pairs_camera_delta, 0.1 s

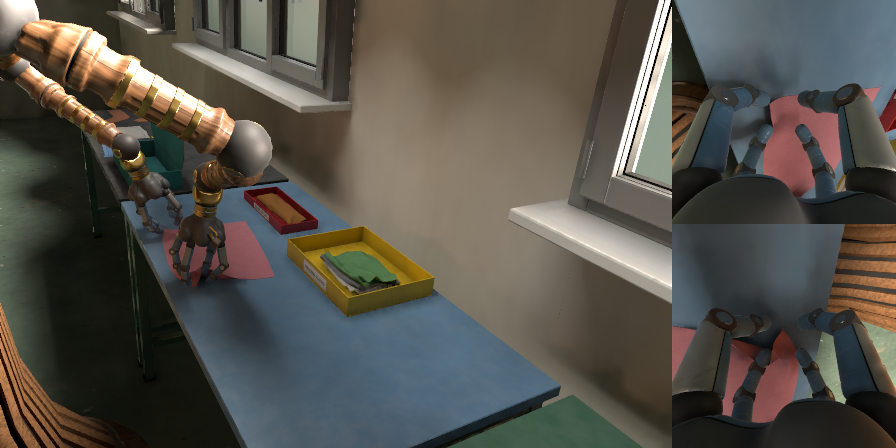R -385 140 1543, -20 93 31, -94 -27 19, 60, tips 0 -40 179, 40 0 179, 0 40 179, -40 0 179. L -562 -8 1848, 26 80 55, 26 -60 76, 60, tips 0 40 178, 40 0 179, 0 -39 179, -40 0 179. Base. Camera 808, 6 -91 -40

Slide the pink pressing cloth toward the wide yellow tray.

R: position x=-2 y=-2 z=-2 rotation rx=+0.6 ry=+0.2 rz=-0.5 grip=+1 thumb thumb_x=+0 thumb_y=+0 thumb_z=+0 index index_x=+0 index_y=+0 index_z=+0 middle middle_x=+0 middle_y=+0 middle_z=+1 ring ring_x=+0 ring_y=+1 ring_z=+0 | L: position x=-1 y=-3 z=-2 rotation rx=-0.9 ry=-0.6 rz=+1.2 grip=+1 thumb thumb_x=+0 thumb_y=+0 thumb_z=+0 index index_x=+1 index_y=+0 index_z=+0 middle middle_x=+0 middle_y=+0 middle_z=+0 ring ring_x=+0 ring_y=+0 ring_z=+0
